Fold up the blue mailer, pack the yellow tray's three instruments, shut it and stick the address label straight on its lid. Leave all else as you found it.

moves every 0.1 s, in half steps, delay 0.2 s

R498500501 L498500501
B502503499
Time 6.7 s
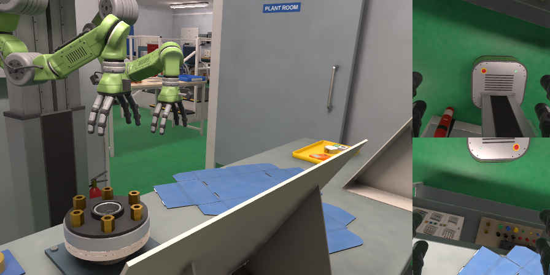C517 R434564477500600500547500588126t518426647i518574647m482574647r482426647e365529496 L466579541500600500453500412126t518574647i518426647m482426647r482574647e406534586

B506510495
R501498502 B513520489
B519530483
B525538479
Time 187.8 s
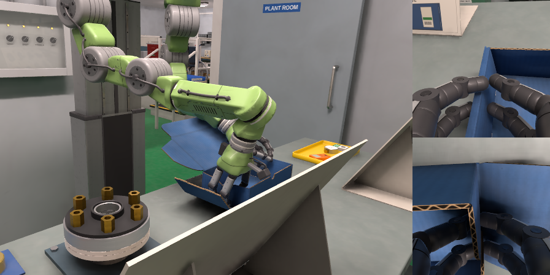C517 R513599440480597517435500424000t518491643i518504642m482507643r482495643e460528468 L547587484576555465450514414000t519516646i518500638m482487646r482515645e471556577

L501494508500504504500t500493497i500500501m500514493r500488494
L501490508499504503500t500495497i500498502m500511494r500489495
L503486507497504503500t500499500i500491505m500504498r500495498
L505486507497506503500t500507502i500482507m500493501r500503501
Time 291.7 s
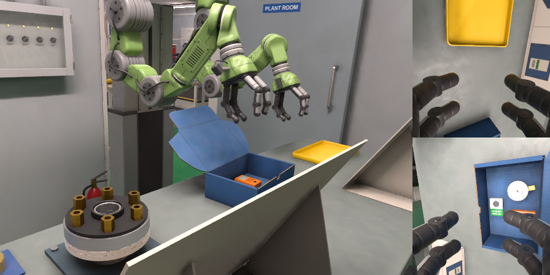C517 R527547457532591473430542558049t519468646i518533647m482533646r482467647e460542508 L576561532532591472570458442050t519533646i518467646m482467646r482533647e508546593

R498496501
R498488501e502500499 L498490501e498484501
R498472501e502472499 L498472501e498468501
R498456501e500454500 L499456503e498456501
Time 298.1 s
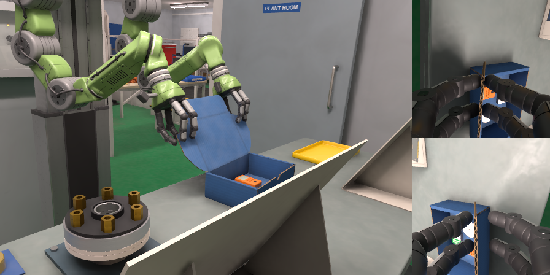C517 R484564454541586471430551550015t519484647i518515647m482516647r482484647e394546497 L525563508541586470570449450001t519510644i518493643m482492644r482508643e445539572

R505492496t500505498i500491497m500491497r500509497
R505492496t500504500i500496500m500496500r500504500 Li500508497r500491496
Ri500497501r500503501
Rt500499500i500501500m500501500r500499500
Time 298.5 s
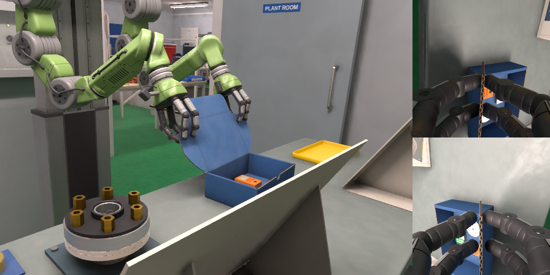C517 R486562453542586470430551550004t519489646i518509646m482510645r482490646e396545496 L526562508542586470570448450000t519509644i518494643m482492644r482507644e445539572

Rt500503498i500493497m500494497r500506497
Rt500507496i500487493m500488494r500512494
Rt500509496i500486493m500486494r500514493
hold
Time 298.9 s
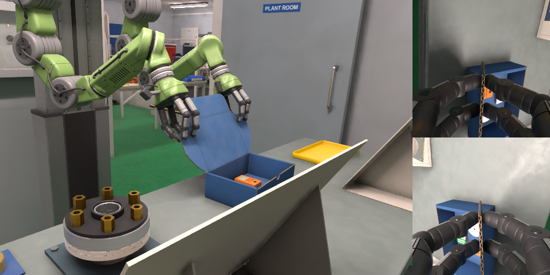C517 R486562453542586470430551550000t519491646i518507646m482508645r482492646e396545496 L526562508542586470570448450000t519509644i518494644m482492644r482507644e445539572

Rm500488494
hold
R496496500 L496498500
Lr500490495
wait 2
R502494499488478507500 L502496495510522492500
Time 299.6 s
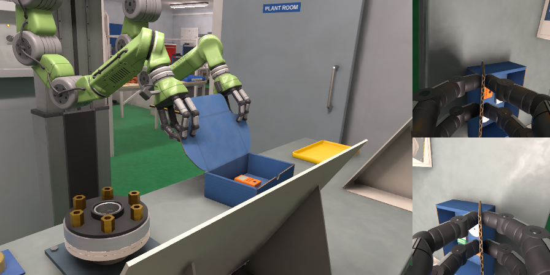C517 R486562453542586470430551550000t519492645i518506645m482507645r482493645e396545496 L525562508542586470570448450000t519509644i518494644m482492644r482507644e445539572

R507490497478456515500 L505492492522544483500
R511488496473446519500 L507490489527554481500
R514490497475446520500 L506490487527554481500
R515490499475446520500 L505490485527556481500i500509496
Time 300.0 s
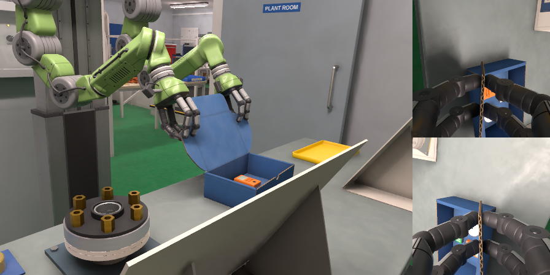C517 R487561452542586470421551535000t519492645i518507645m482507645r482493645e397544495 L526561507542586470559449437000t519509644i518494644m482493644r482507644e446538571

R517488500475444520500 L504490483528556483500
R518490502476444522500 L504490482529556485500
R518490502477444524500 L504490482529556485500
R520490503479444523500 L503490480527556488500
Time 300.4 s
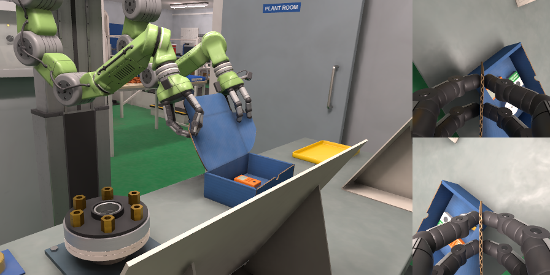C517 R490559451541586471409541494000t519493645i518507645m482507645r482493645e400541494 L528560504541586471523459412000t519508644i518493644m482493644r482507644e448536569

R520490503481444524500 L502490478528556490500
R520492503483442523500 L502492478529558491500
R519492506484442525500 L501494478529558491500
R519494506486442525500 L501494478527558492500
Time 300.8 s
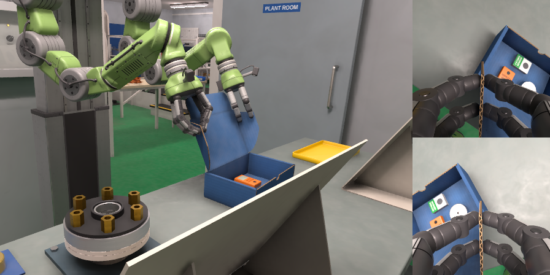C517 R494558452537589473415521453000t519493645i518507645m482507645r482493645e406537492 L529558500537589473482478404000t519508644i518493644m482493644r482507644e453531564

R519494506486442525500 L501494478526558495500
R519496506488442524500 L499496479526558497500
R517496506491446522500 L499496479525554499500
R515496501499464520500 L503496484518536504500
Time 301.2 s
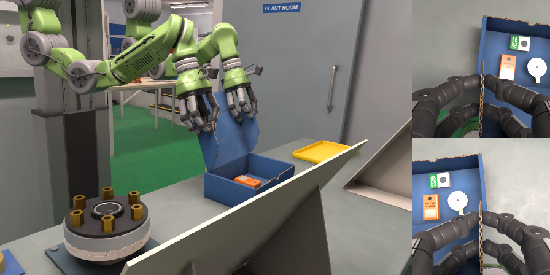C517 R499557453531592477439501421000t519493645i518507645m482507645r482493645e413531491 L530557495531592477444498417000t519508644i518493644m482493644r482507644e457526559

R514496493506490515500 L508496488512512508500t500497499
R512496485514520510500 L517496494506482515500
R509496479520540508500 L522496496501462521500
R505496485515532505500 L515496499499468515500
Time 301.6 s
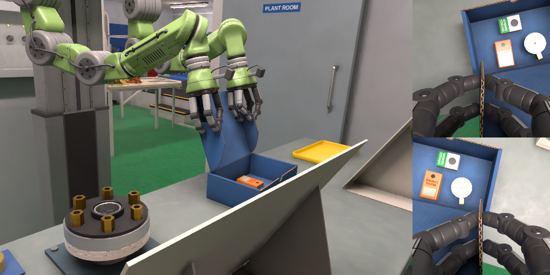C517 R502557453523596482461493408000t519493645i518507645m482507645r482493645e420524488 L531557492523596483425507434000t518508644i518494644m482493644r482507644e463520554

hold
hold
L495496504499500498500t500496498
hold
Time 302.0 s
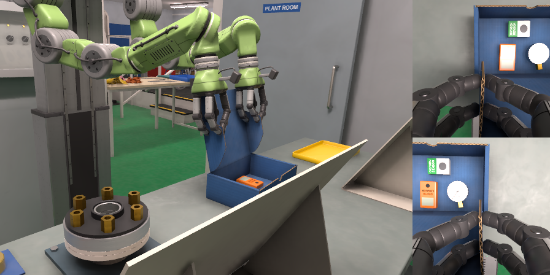C517 R504557449516598488444499417000t519493645i518507645m482507645r482493645e425520484 L534557491516598488439500421000t518509644i518494644m482493644r482507644e468516550

Lt500494498i500511495m500511495r500487494
L500500500498494501500t500493497i500513493m500513493r500485492
L501500502497490499500t500495498i500510495m500511495r500488494
L499498503495488498500t500498499i500503498m500504498r500496498
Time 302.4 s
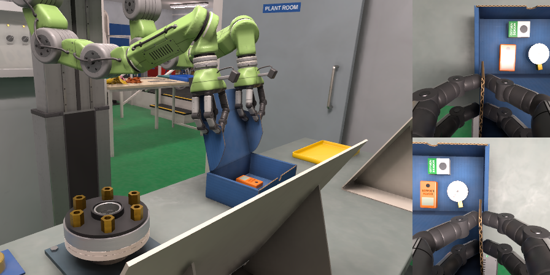C517 R504556450517598488444499417000t519493645i518507645m482507645r482493645e425520484 L534557492517598488439501421000t518508644i518494644m482493644r482507644e468516550

R496498501 L499498503495488498500t500501500i500499500m500499500r500501500
L500498504496486500500t500502500i500499500m500499500r500502500
L500498504496486500500t500501500i500501500m500501500r500501500
L501498502496488500500t500501500i500501500m500501500
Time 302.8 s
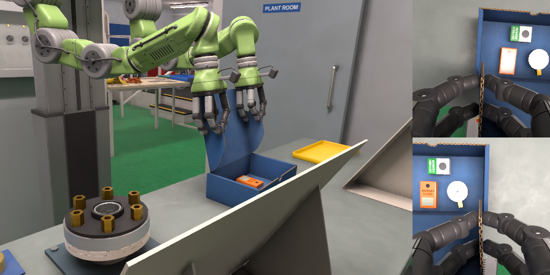C517 R504557450517598488444499417000t519493645i518507645m482507645r482493645e425520484 L534557492518597486445499416001t518509644i518492644m482491644r482507644e468517551

L501498502495488498500t500502500i500499499m500498500r500502500
L497488503495488498500t500507501i500491500m500491501r500508501
L492478507496488500500t500504501i500492501m500493501r500506502
L486458514496486500500t500508501i500488501m500491501r500509502
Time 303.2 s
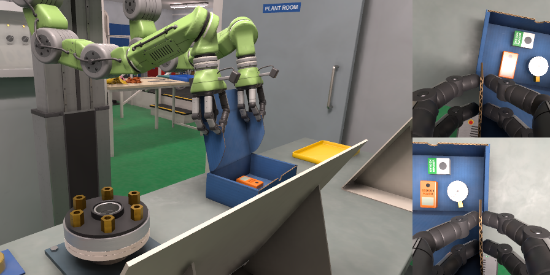C517 R504557450517598488444499417000t519493645i518507645m482507645r482493645e425520484 L535557492520597485453496412004t518511644i518491645m482490644r482509644e467519551

L484446519494482500500t500505501i500491501m500495501
L489450523493476503500t500506501i500492501m500495501r500507501
L503468526494470507500i500498501
L524494530496456517500i500501501
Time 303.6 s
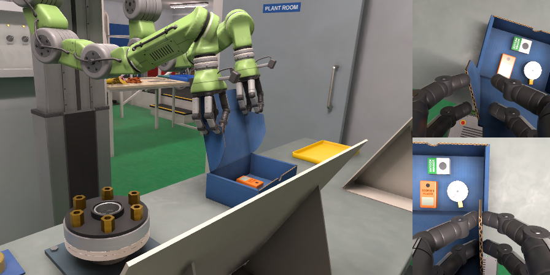C517 R504557450517598488444499417000t519493645i518507645m482507645r482493645e425520484 L533550494522596483463493407025t518519646i518478646m482481646r482518646e465518553

L544516533495440526500t500501500
L556534537493426533500m500499500
L557546534493420533500t500501500
L547560523496424529500
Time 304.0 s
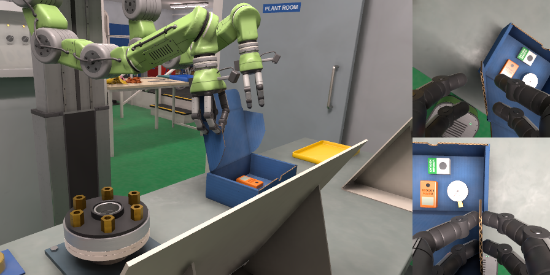C517 R503557450517598488444499417000t519493645i518507645m482507645r482493645e425520484 L537547500517597485494486401030t518522646i518476647m482478646r482522646e470515553

L536576510501430525500
L525590497503432525500
L520594490502434523500
L514578491503446518500
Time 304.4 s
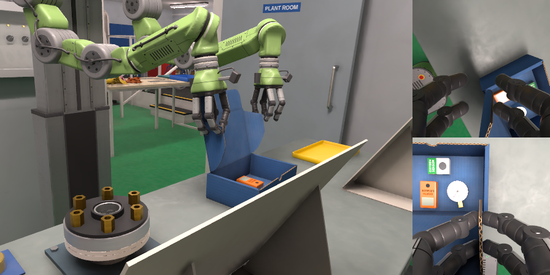C517 R504557450517598488444499417000t519493645i518507645m482507645r482493645e424520484 L548560505502599488549489413030t518523646i518477647m482478646r482522646e482515552

L510556492502462512500
L503528497500480504500
hold
hold
